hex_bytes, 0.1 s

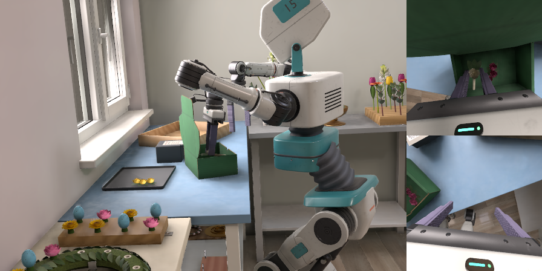R 138 422 2191, 0 100 0, 56 0 83, 128. L -3 454 1884, -15 99 -4, -25 0 97, 32. Base. Camera 543, -1 20 98, 100 7 0

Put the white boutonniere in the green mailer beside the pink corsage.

8008008008008008000007F17FE892800800800C2A800800800
